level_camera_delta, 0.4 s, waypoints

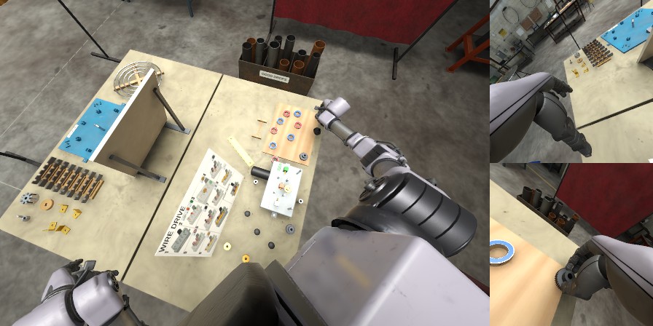R 437 810 568, 0 100 0, 32 0 95, 25, tips 15 26 125, 22 65 125, 5 68 125, -11 40 66, -27 37 59. L -441 554 -147, 0 100 0, 99 0 -17, 96, tips 15 12 123, 26 -105 124, 5 -106 125, -16 -106 122, -40 -102 103. Base. Camera 842, 0 95 32, 100 0 0

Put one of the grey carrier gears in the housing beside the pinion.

R499490499500500500485t502521494i499492497m500492497r500500495l500500497 L500500500500500500500 B500500500
